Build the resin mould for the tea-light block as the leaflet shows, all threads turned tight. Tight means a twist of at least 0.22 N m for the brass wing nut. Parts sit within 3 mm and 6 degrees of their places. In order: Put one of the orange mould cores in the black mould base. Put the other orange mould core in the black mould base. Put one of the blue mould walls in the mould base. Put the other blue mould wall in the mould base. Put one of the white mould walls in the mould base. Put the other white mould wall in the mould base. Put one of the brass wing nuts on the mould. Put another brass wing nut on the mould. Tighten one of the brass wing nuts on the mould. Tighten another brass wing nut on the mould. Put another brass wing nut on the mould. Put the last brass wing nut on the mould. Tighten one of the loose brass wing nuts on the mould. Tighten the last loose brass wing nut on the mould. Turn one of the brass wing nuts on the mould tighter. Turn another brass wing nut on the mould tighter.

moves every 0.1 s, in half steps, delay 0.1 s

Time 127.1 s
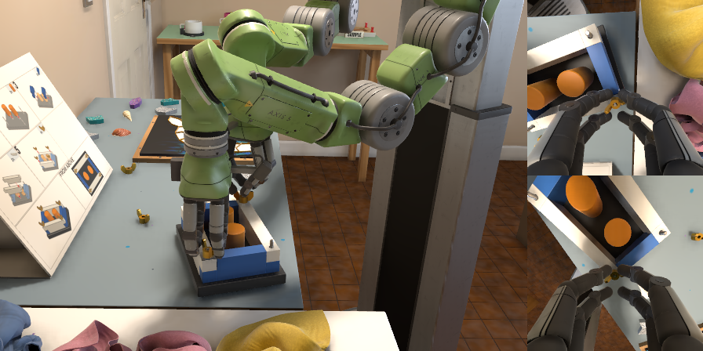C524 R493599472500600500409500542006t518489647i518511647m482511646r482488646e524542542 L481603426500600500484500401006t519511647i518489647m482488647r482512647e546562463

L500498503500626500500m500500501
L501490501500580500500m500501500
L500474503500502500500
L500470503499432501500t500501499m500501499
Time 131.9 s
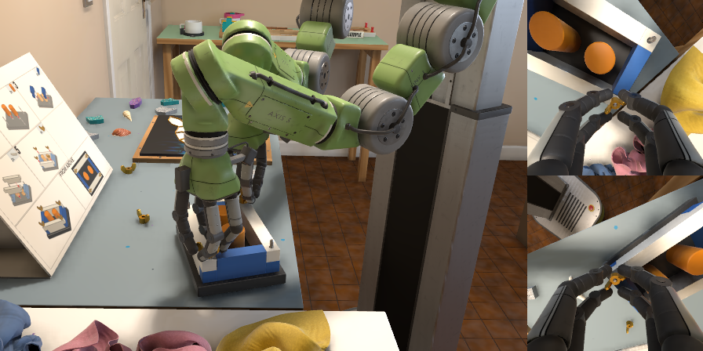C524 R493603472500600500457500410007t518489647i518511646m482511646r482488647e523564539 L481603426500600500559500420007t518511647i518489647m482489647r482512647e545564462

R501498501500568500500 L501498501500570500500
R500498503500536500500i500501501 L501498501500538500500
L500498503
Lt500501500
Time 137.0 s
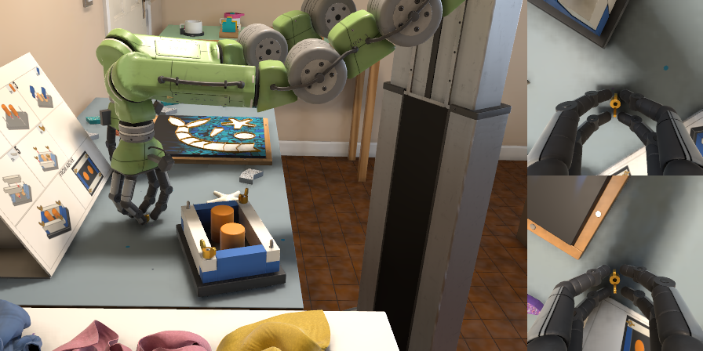C524 R427618535500600500561500421012t518486646i518514646m482516646r482486646e501555559 L446618478501600500431500428012t519515646i518487645m482486645r482513645e523550483

Lr500502501
Rt500503500i500498500m500498500r500502500 Lt500498500i500501500m500502500r500499500
Rt500506500i500495500m500495500r500505500 Lt500496500i500504500m500505500r500496500
Rt500506500m500495500r500505500 Lt500496500m500505500
Rt500506500i500495500m500495500r500505500 Lt500496500i500504500m500505500r500496500
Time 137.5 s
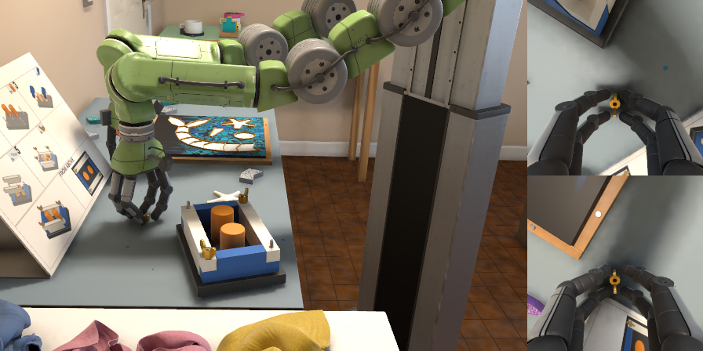C524 R427618535500600500561500421008t518488647i518513647m482513647r482487647e501555559 L446618478500600500431500428010t519513646i518487646m482487647r482513646e523550483

Rt500506500i500495500m500495500r500505500 Lt500496501i500504501m500505500r500496501
Rt500505500i500495500m500495500r500505500 Lt500496501i500504501m500505500r500496501
Rt500501500i500499500m500495500r500505500 Lt500495500i500505500m500505500r500495500
Rt500507496i500490495m500491496r500509496 Lt500497499m500501499r500498499
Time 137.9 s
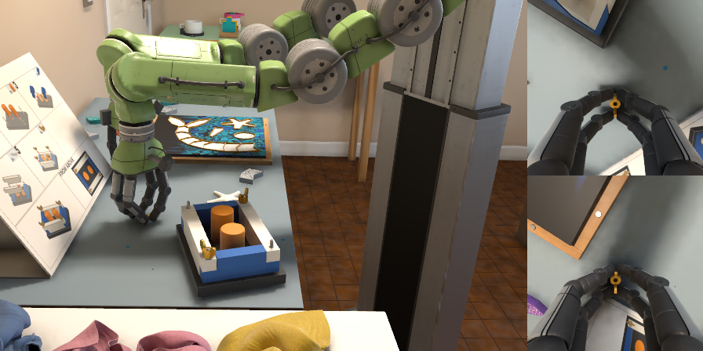C524 R427618535500600500561500421001t518493648i518510648m482509647r482491647e501555559 L446618478500600500431500428002t519509647i518490647m482492647r482509647e523550483

Rt500519490i500474486m500476486r500524486 Lt500488494i500517491m500516491r500483491
Rt500528482i500462474m500464474r500536474 Lt500478487i500531480m500531480r500469480
R503494500t500529480i500460471m500462471r500538471 L503494500t500472481i500540470m500539471r500461471
R504474499500492500500t500528481 L504474499501492501500i500539472m500538473r500462473
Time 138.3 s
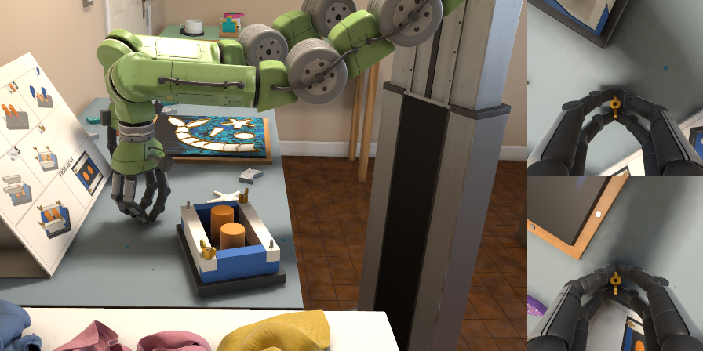C524 R427618535500600500561500421000t519495646i518509646m482507646r482493646e501555559 L446618478500600500431500428000t519506646i518492646m482494645r482507646e523550483

R504454496500480500500m500463473 L507450498501480501500t499475484i500536475m500533477r500466477
R512440484500454500500i500460471r500537473 L517430491500454500500t498482490i500529483m500524485r500474485
R524440473500428500500t499522487i500466478m500469480r500531480 L529422481500430500500t498479488i500533479m500528482r500471481
R535454458501412501500t499521488i500468480m500471482r500529482 L545432468500414500500t498476485i500536475m500531478r500467477
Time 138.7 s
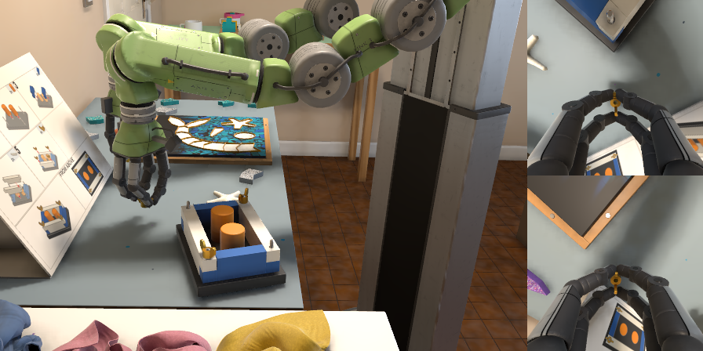C524 R428609533500600499577500437000t519496646i518509646m482507646r482494646e502552559 L448607477500600500449500414000t520506646i518492646m482497645r482506645e525551482

R540470450501408501500t499524485i500464476m500467478r500533478 L557450458500410497500t499474483i500539472m500535474r500463473
R541482445501408499500t500526482i500461472m500464474r500536474 L566472452500408497500
R540488447501408499500t500528482i500460471m500463473r500537473 L567486451501408499500
R539490448500408500500e514480486 L567494451501408499500e525520488
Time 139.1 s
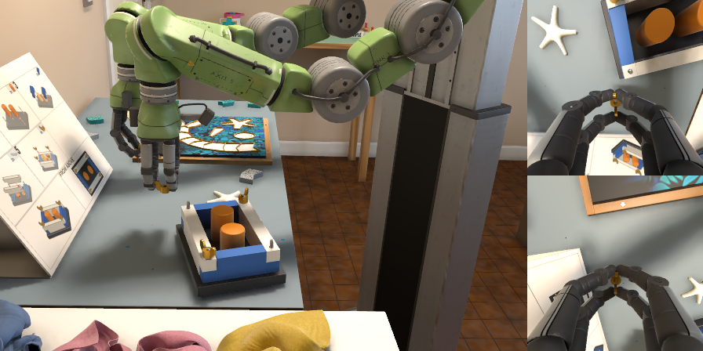C524 R436603522500600500600500497000t519496646i518509646m482507646r482494646e506548556 L459598469499600500510500401000t520506646i518492646m482496645r482506645e532557479

R539490448500406500500 L566496452500408497500
R540490450499406499500 L566496452499408499500
R539490451499408499500 L564498453499408499500
R537490453499408501500 L563496455501408499500
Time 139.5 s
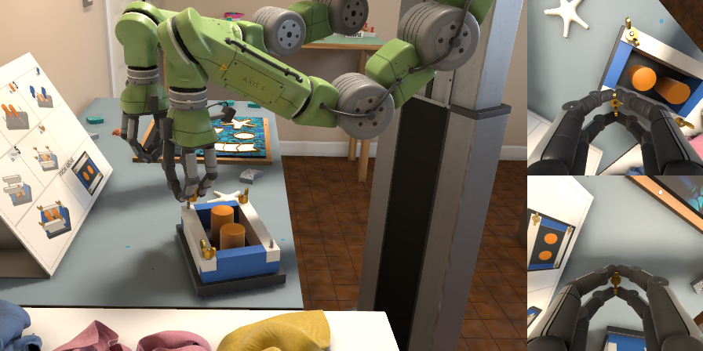C524 R444602512500600500580500560000t519496646i518509646m482507646r482494646e509545553 L472598459499600500569501427000t520506646i518492646m482496645r482506645e542563476

R537492453500408500500 L564496453501408499500
R539490451500408500500 L564496453501410499500
R537488450500408500500 L564494453499410499500
R539490451500406500500 L566496452499408499500
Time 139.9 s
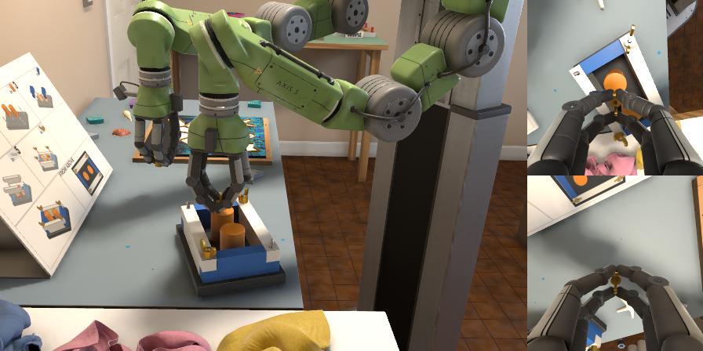C524 R451600502500600500526500596000t519496646i518509646m482507646r482494646e511542550 L485597450499600501599501485000t520506646i518492646m482496645r482506645e552563474

R537488450499406499500 L566496452499408499500
R539490451499408499500e505506480 L568496452501408499500
R539490448497408500500 L571496449501410499500i501539471
R541490445499406501500 L571498449500414500500
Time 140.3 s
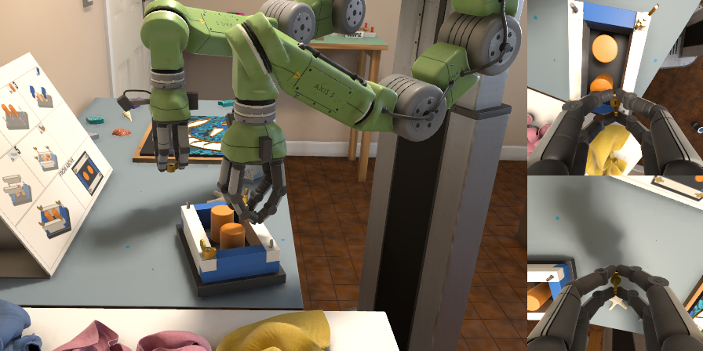C524 R459598491500600500461500592000t519496646i518509646m482507646r482494646e513540547 L499596439499600501587500549000t520506646i518492646m482496645r482506645e561562473

R543490444500408500500 L568498452499424499500t498474483i501539471
R544492445500412500500 L554502464499448499500i501539471
R540492447499422499500 L535504475499474499500i501539471
R532496458499444499500 L518504487i501539471
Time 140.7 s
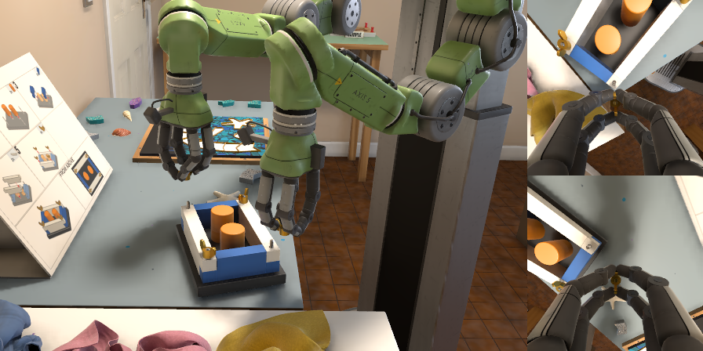C524 R468597479500600500413499550000t519496646i518509646m482507646r482494646e514538541 L511596430499600500556500583000t519506646i518492646m482496645r482506645e569562472

R522500471499468499500 L508502494499498499500i501539471
R514502486t499525484i500462473m500465476r500534476 L504502501i501539471
R508502494499498501500t499519489i500469481m500473483r500527483 Li502539471
Li502539471
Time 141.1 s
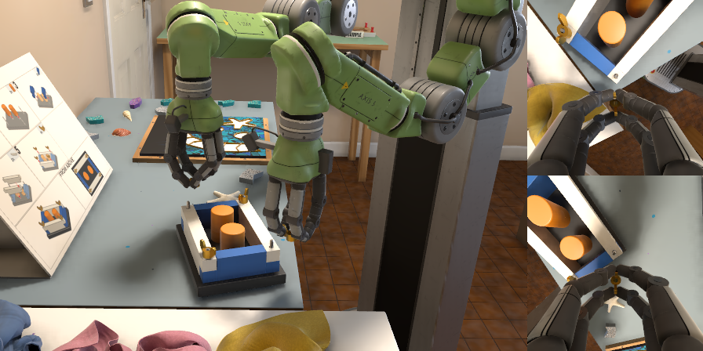C524 R472597473500600500405500531000t519495646i518509646m482507646r482494646e515537538 L513597429500600500554500584000t519506646i518492646m482496645r482506645e570562472

R501500501 Li502539471
Li502539471
Li502539471
R501500501 Li502539471
Li502539471
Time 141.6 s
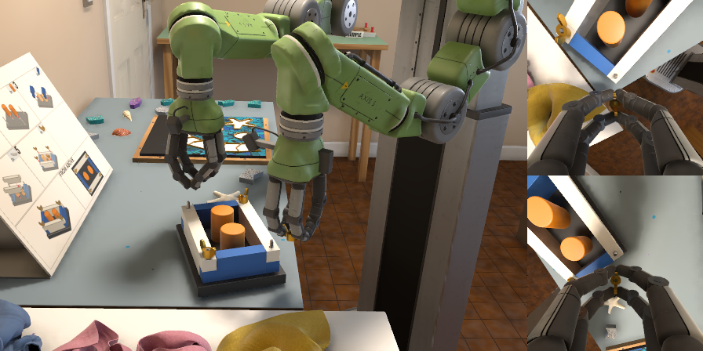C524 R472597473500600500405500531000t518495646i518509646m482507646r482493646e515537538 L513597429500600500555500584000t519506646i518492646m482496645r482506645e570563473

Li502539471
Li502539471
R499498504 L500500503i502539471
L499500504i502539471
Li502539471
Li502539471
